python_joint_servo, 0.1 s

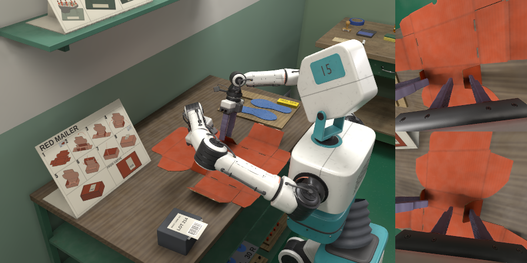R joints 109 36 -104 79 -60 78 -140, 539 -144 68, 0 32 -95, -1 -95 -32, 51. L joints 113 17 -111 71 128 -70 46, 540 15 68, 0 -32 -95, 1 95 -32, 50. Torso joints 198. Base. Camera -224 1209 1106, 47 -69 -55, -83 -56 0
right.servo_j([1.908, 0.632, -1.822, 1.377, -1.045, 1.364, -2.449])
right.gripper.move(0.051)
left.servo_j([1.971, 0.294, -1.943, 1.248, 2.241, -1.227, 0.803])
left.gripper.move(0.050)
torso.move(0.198)
base.move(0.000, 0.000, 0.000)

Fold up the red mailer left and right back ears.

right.servo_j([1.873, 0.606, -1.825, 1.392, -1.067, 1.312, -2.420])
left.servo_j([1.933, 0.256, -1.944, 1.241, 2.218, -1.184, 0.827])
